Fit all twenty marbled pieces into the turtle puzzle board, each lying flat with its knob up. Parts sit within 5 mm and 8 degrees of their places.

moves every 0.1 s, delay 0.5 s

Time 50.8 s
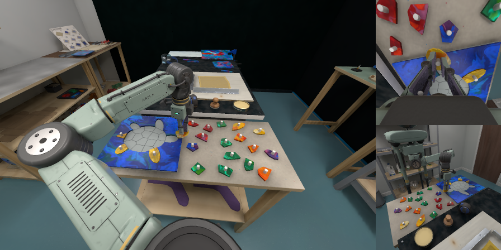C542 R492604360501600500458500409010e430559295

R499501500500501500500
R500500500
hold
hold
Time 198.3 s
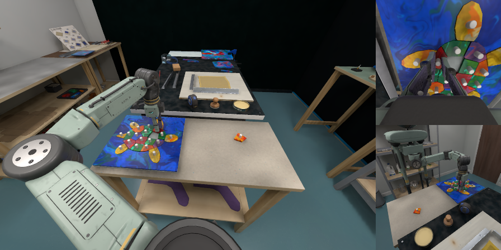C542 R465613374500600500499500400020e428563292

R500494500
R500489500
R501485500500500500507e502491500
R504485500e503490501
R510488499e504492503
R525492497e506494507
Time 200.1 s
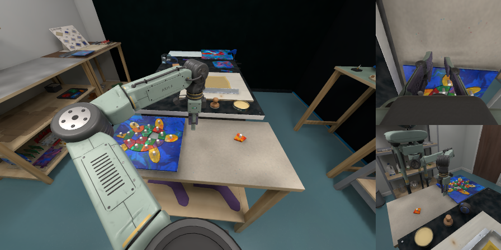C542 R516604368499600500499500400027e447554312

R557502495e543499519
R547503496e537500514
R535504497e527501509
R520504498
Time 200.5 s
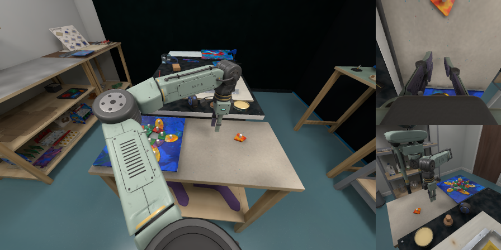C542 R544604365500600500499500400027e465551323

R510503499
R503502500
hold
hold
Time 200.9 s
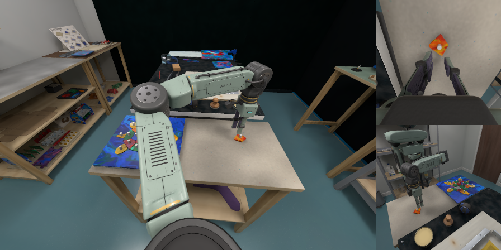C542 R564605363499600500499500400027e481551330

hold
hold
hold
hold
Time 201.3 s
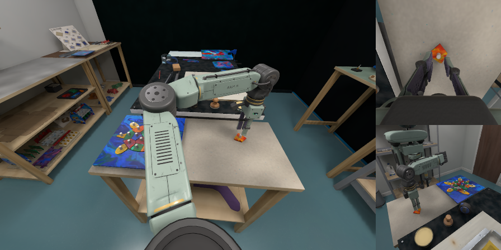C542 R567606363500600500499500400027e483552331

R500504499
R500509499
R500515499
R500519499
R500517500
R500512500500500500481
R500506500e500500500
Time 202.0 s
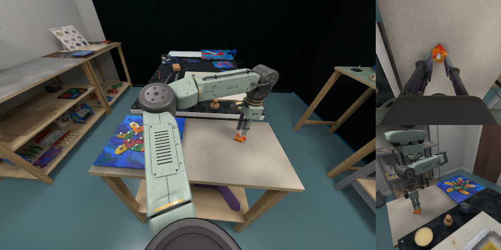C542 R567608363500600500499500400027e483553331

R500502500
hold
hold
hold
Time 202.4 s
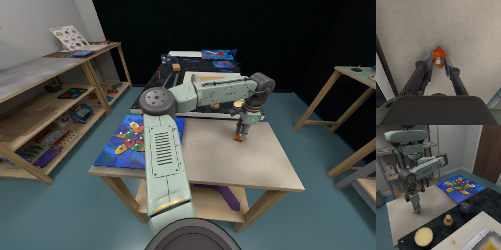C542 R567615363500600500499500400026e482556332

hold
R500500500500500500497
hold
hold
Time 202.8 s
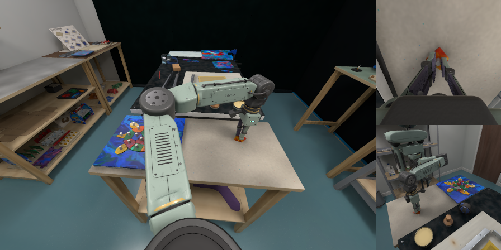C542 R567615363500600500499500400010e482556332

hold
R500497500
R500493500
R496483500500498500500
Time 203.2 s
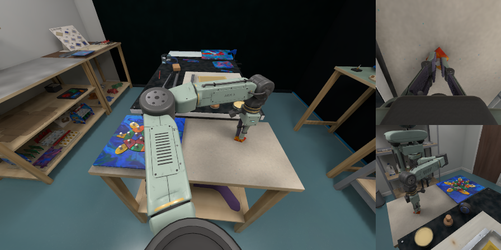C542 R567615363500600500499500400010e482556332

R489475500500494500500
R473475500500485500500e479484488
R457482501500476500500e465484482
R444489501500469500500e455487477
R438495501499465500500e452491473
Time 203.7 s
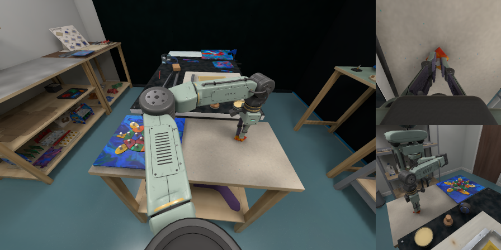C542 R566610363500600500501500400010e482555331

R435499501499463500500e451498471
R433500501499462500500e452509471
R434500501500463500500e456508469
R434501501500463501500e462499465
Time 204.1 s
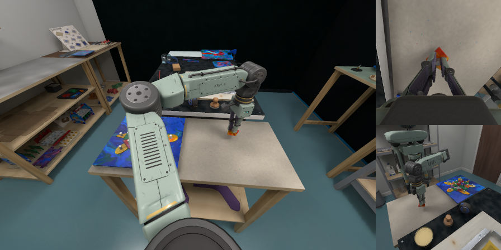C542 R550604363500600501532501405010e468548324

R434500501499463501500e467495464
R435500501499464500500e471496464
R434500501500463500500e474496464
R435500501500464501500e479496466
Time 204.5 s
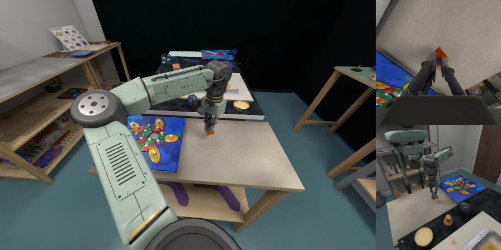C542 R522603364501600501577500436010e448550311

R436500501500465501500e483496469
R442501501499467501500e487497473
R451502500499472500500e490498479
R465502500500480500500e494499486
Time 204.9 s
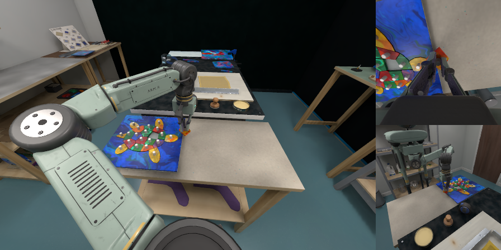C542 R493604364501600500599499486010e434548295

R478502501500488501500
R489502501500494501500
R497502500
R500501500
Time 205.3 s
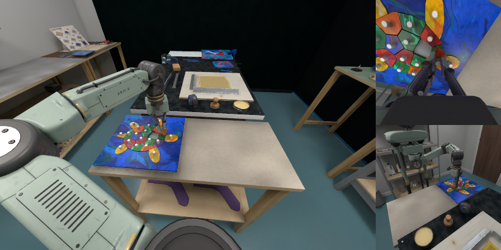C542 R468604364501600500594499534010e428547283

R500500500
hold
hold
hold
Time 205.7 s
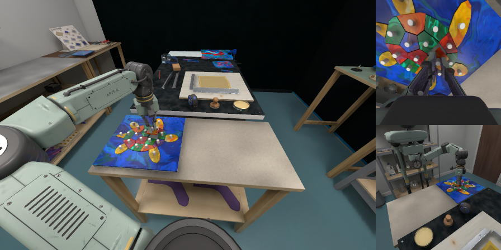C542 R462604364500600500589500545010e427547281

hold
R500504500500502500500
R500508501500503500500
R500512501
R500513500500501500500
R499511500
R499509500
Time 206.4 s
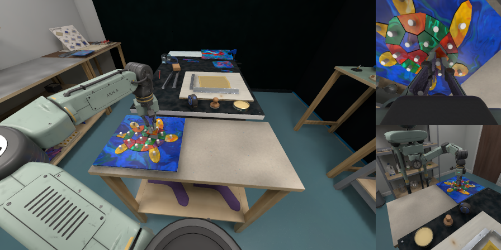C542 R462606364500600500590500543010e427547281

R500507500
R500505500500501500500
R500503500
hold
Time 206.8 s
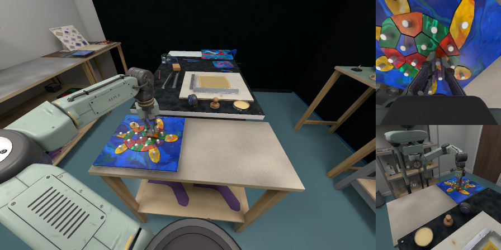C542 R462610365500600500591500542010e426550282

hold
R500500500500500500511
hold
hold
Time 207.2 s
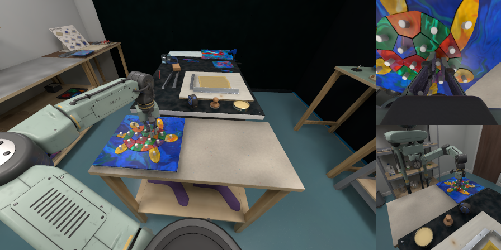C542 R462612365500600500591500541010e425551282

hold
hold
hold
hold
hold
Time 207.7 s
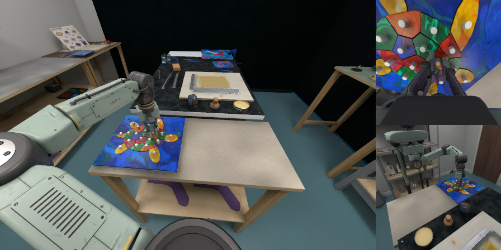C542 R462612365500600500591500541020e425551282

R500499500
R500497500e501495499
R500492500
R500487500
R500482499
R499478498
R497473495500500500540
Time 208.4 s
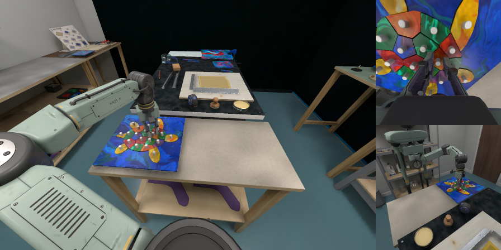C542 R462612365500600500591500541021e426551282

R496466491500500500540e499494492
R494463487500500500540e498495490
R492461485500500500540
R491462483500500500540
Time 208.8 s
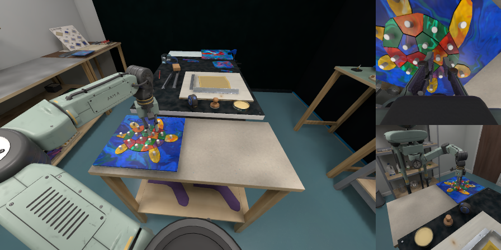C542 R462605364500600500591500541021e426548281

R492465483500500500540
R493471486499500500540
R495479489499500500540e500497495
R497487493499500500540
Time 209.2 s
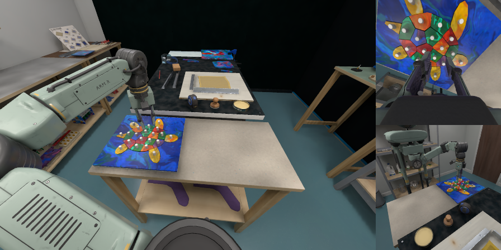C542 R459589359500600501591500541042e426544276

R498494496500500500540
R499497499500500500534
hold
R500500500
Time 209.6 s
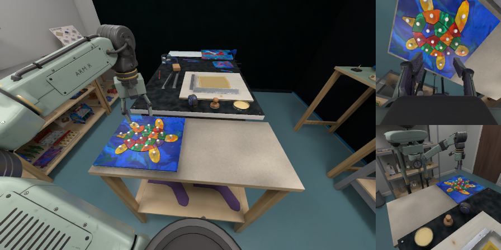C542 R456576353500600500591500541077e426541272

hold
hold
hold
hold
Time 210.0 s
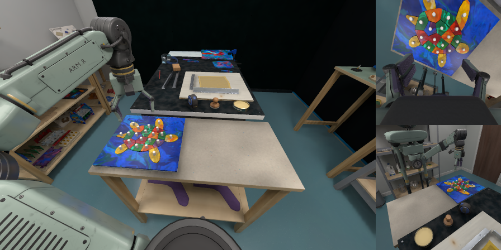C542 R456574352500600500591500541112e426541271

hold
hold
hold
hold
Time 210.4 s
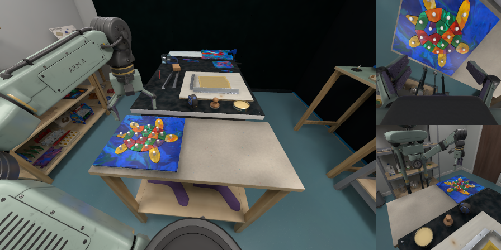C542 R456574352500600500591500541120e426541271

hold
hold
hold
hold
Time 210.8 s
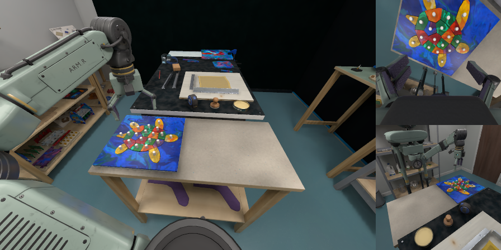C542 R456574352500600500591500541120e426541271

hold
hold
hold
hold
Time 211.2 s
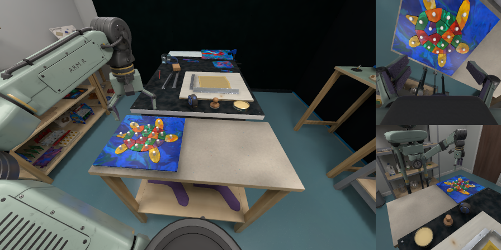C542 R456574352500600500591500541120e426541271

done
